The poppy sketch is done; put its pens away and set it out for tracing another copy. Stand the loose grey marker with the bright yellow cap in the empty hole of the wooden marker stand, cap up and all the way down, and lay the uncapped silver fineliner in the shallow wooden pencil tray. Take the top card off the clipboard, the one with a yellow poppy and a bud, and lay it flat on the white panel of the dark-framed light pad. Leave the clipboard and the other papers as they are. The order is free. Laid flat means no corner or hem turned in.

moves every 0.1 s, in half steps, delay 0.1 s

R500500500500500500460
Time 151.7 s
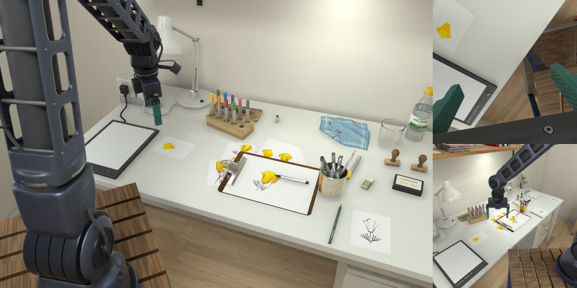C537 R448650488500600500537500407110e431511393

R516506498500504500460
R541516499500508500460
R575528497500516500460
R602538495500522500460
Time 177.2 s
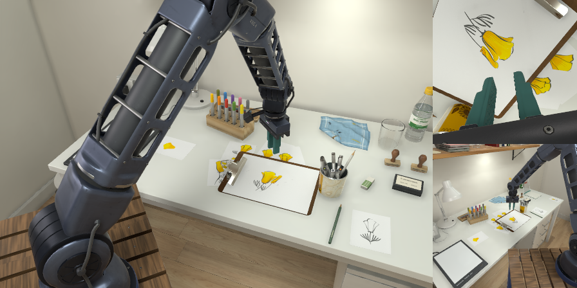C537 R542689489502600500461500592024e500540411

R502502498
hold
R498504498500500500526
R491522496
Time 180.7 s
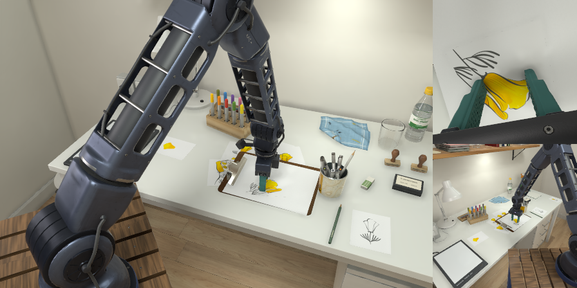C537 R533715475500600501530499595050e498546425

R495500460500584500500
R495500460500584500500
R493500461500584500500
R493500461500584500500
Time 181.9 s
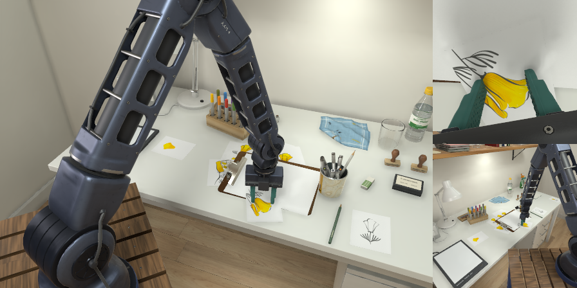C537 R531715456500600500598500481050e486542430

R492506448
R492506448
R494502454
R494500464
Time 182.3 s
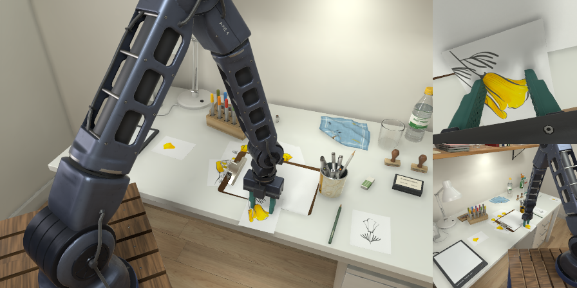C537 R529715448500600500591500457050e486541429

R495500470
R498500482
hold
hold
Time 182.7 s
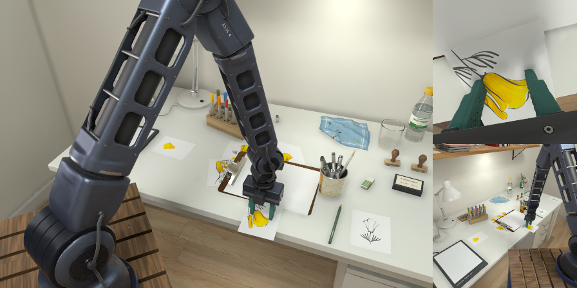C537 R529715442500600500591500458050e487539425

hold
R500470498500500502490
R499444496503504503490e461462472
R500434482512514509490e478454437
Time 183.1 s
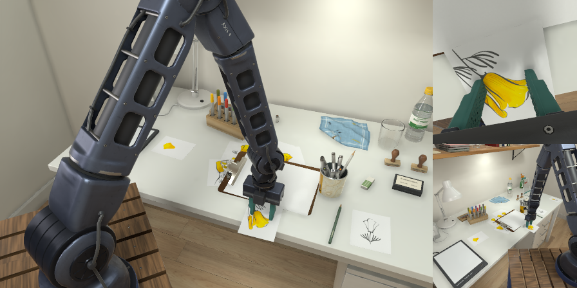C537 R529713442500600500591500458050e487539425

R501448467522526517500e511462411
R503464452532536523486e543474392
R504478446540542530500e559488390
R505486439542546533500e565500399
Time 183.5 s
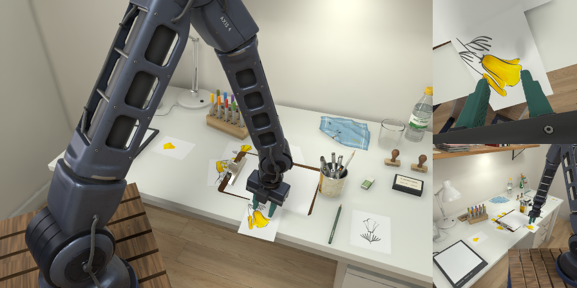C537 R529705436491599513583514446040e486532413

R506492437547550536500e570512412
R510492434549554536500e576520409
R511492432552556537500
R516490425554560539500
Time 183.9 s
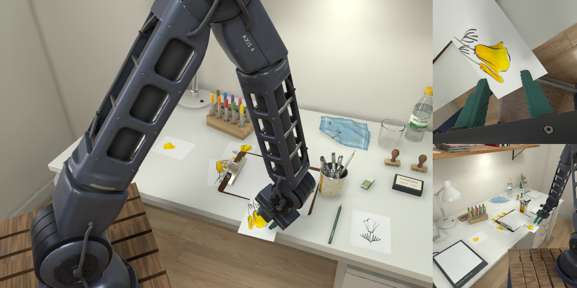C537 R530703426480589542559545433037e497533397

R515492423559560542500
R516496425563558543500
R514512437567548540500
R510532461567532532500
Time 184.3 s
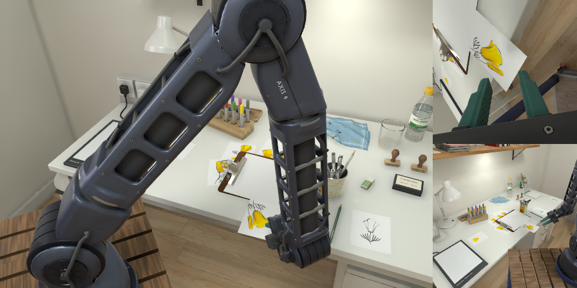C537 R532702414482564574522576439035e513541378

R504552483567516524500e642660396
R502562498565506516500e633674408
R500562502560502511500
R498546502547502508500
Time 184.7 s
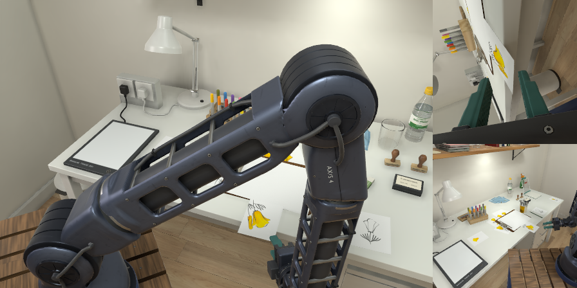C537 R533710410483530594505595471035e535564359

R498526500
hold
R500502500
hold
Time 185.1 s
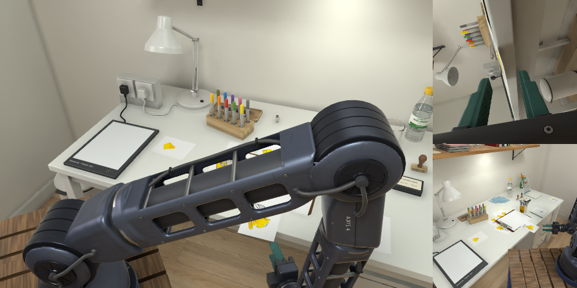C537 R533715410483514598502599486035e545581351

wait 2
R499500504
R495500522
R491500543
R489500558
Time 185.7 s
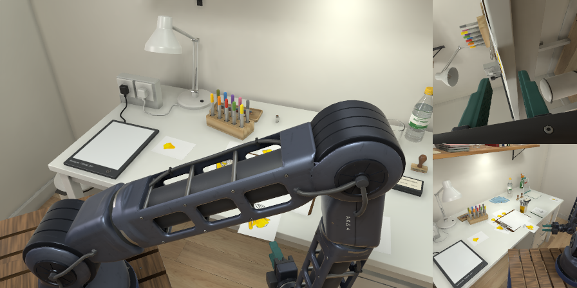C537 R533715412483514598502599486035e546582351

R489500562
R491500559
R491500551
R493498534
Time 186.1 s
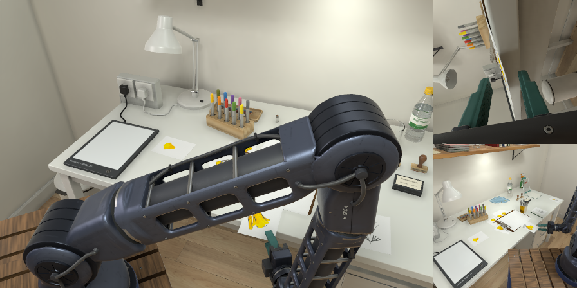C537 R531715422483514598502599486035e546582356

hold
hold
R500500500
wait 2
R500500500500498500466
hold
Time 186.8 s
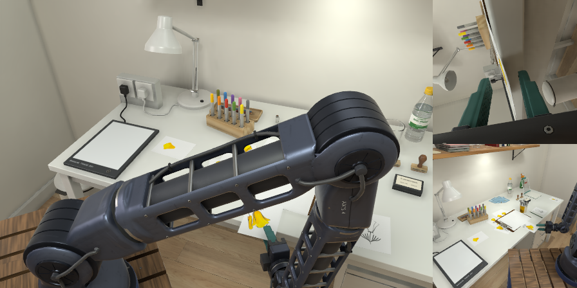C537 R530715425483514598502599486035e546582358

hold
hold
hold
hold
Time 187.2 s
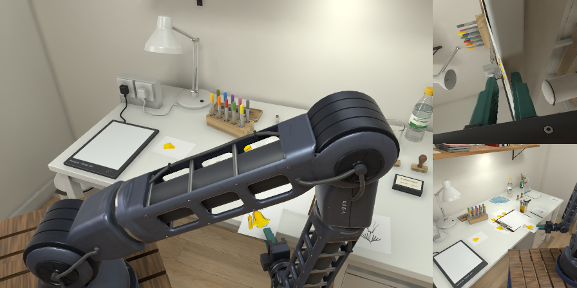C537 R530715425482514597502599486007e546582359

hold
hold
Re499502488
Re500504457
Re498510427
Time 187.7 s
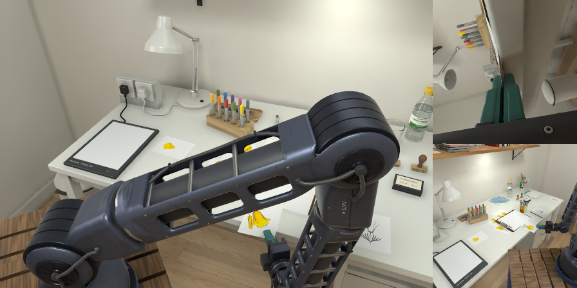C537 R530715425483514597502599486002e546582358

Re498514408
Re494516401
Re492520401
Re490522400
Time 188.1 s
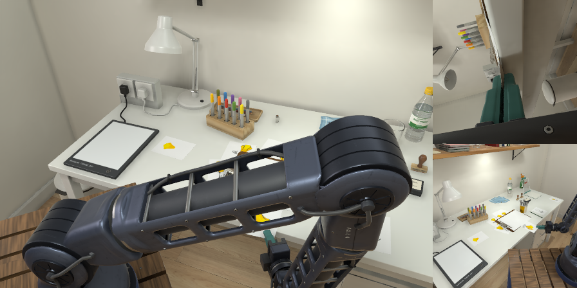C537 R530715425483514597502599486002e546584345

Re488526402
Re486530401
Re484534403
Re482536404
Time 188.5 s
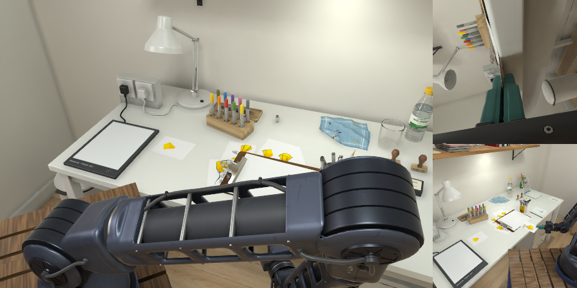C537 R530715425482514597502599486002e544588329

Re481540406
Re479542406
Re477546409
Re476548411
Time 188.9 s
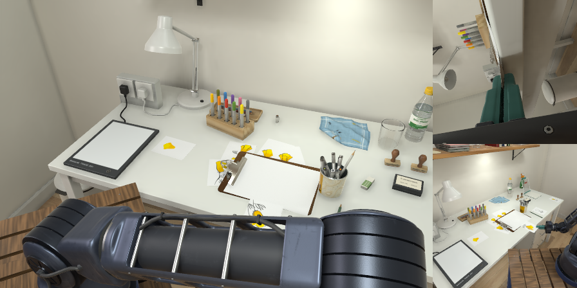C537 R530715425483514597502599486002e541594313

Re474552414
Re473554416
Re471556418
Re470558423
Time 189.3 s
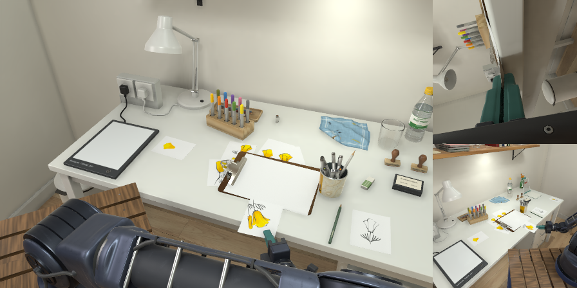C537 R530715425482514597502599486002e537603299

Re469560427
Re470560431
Re469560435
Re468560440
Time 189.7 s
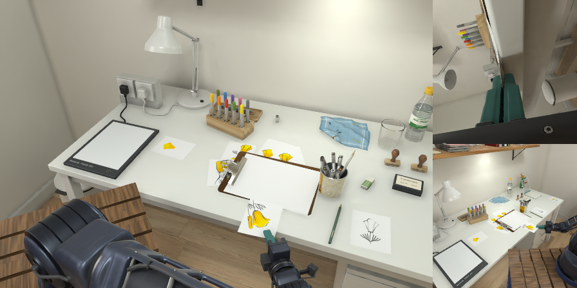C537 R530715425482514597502599486002e532612286

Re468560442
Re467560446
Re468560450
Re469558454
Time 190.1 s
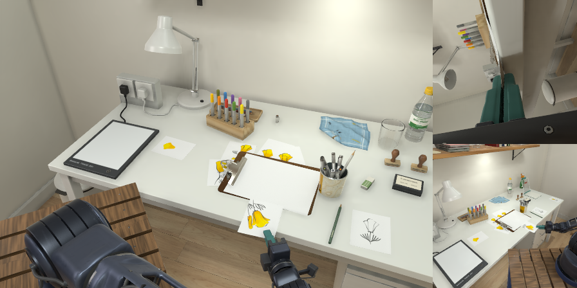C537 R530715425483514597502599486002e527622277

Re470556458
Re471556462
Re472554465
Re470554468
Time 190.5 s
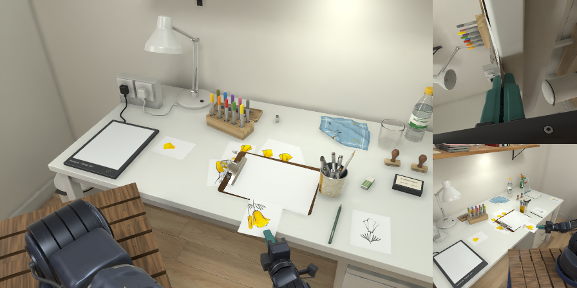C537 R530715425483514597502599486002e522632269

Re473552469
Re471550472
Re474548475
Re474548477
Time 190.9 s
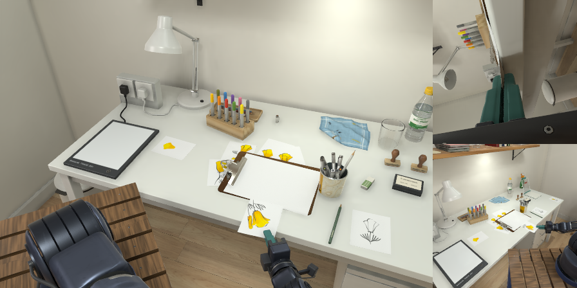C537 R530715425483514597502599486002e517641264

Re474548477
Re475548479
Re475546481
Re476544483
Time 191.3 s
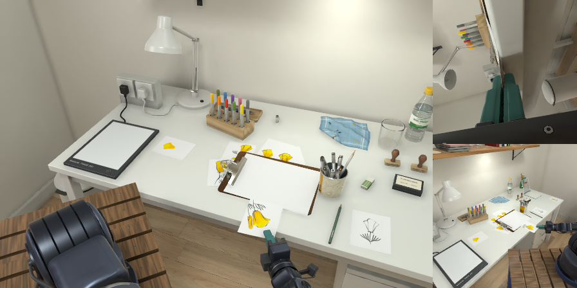C537 R530715425483514597502599486002e513649261

Re476544485
Re476544485
Re474544485
Re477544487
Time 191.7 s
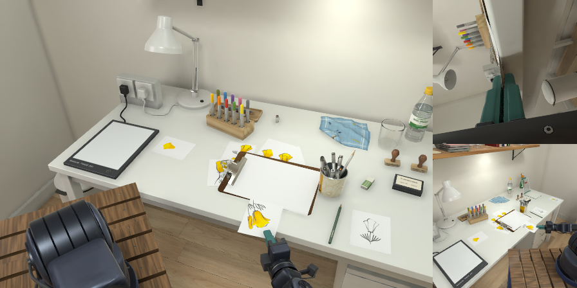C537 R530715425483514597502599486002e509656258

Re475544489
Re475544489
Re475544491
R500496500e475542491
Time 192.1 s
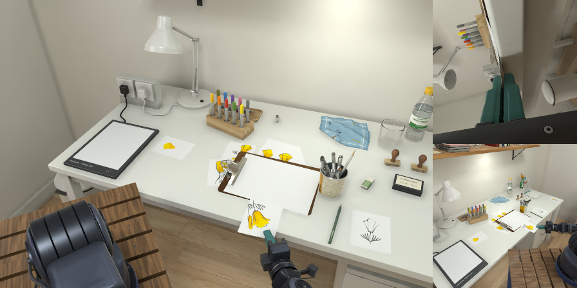C537 R530715425483514597502599486002e505663256

R500476500
R498446502
R495420524
R487408552
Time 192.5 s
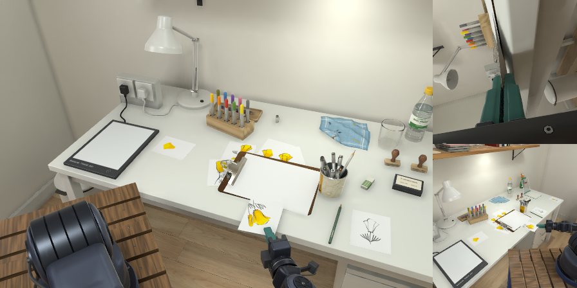C537 R530710425483514597502599486002e502667255

R481414586500502500500
R473424609
R470436622498502500500
R468440628
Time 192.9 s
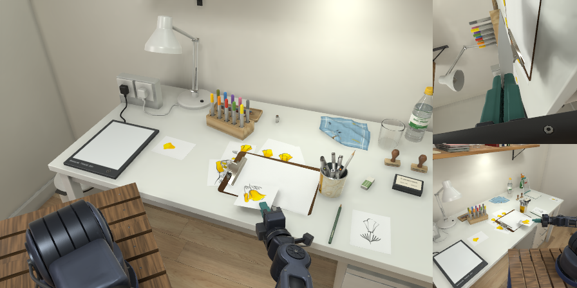C537 R527697439483515597502599486002e512658261

R464448629498502498500
R458454631
R450464630
R443476630498502500500
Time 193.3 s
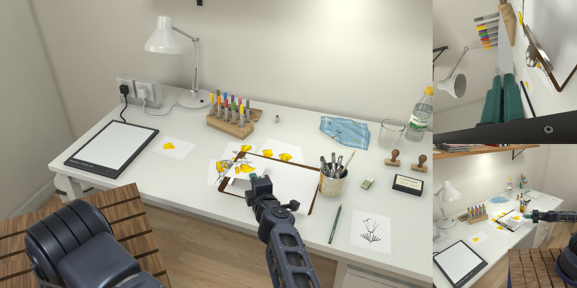C537 R521688461484516597503599484002e530654278

R435486628498502500500
R430494625
R423498622498502498500
R418500619
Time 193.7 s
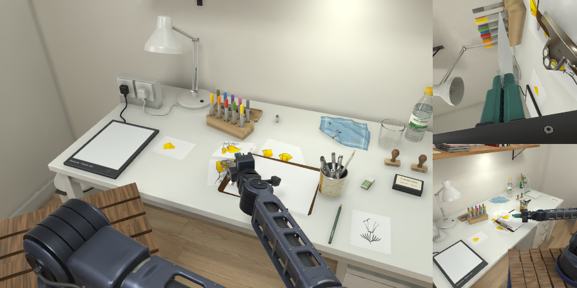C537 R511686482484517597502599483002e545655301

R411500615498502498500
R404500608498502500500
R398500601498502500500
R393500596498502500500
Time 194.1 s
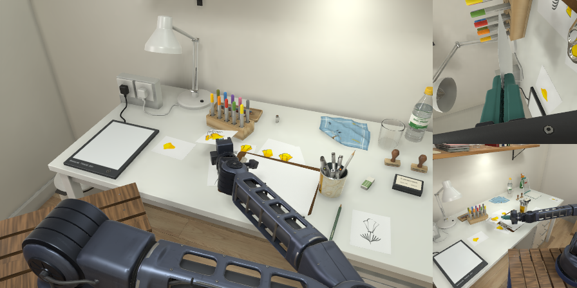C537 R496686501485518597503598482002e555657328

R387500591
R382500586498502498500
R378500579e502526672
R375500572498502498500e493528670
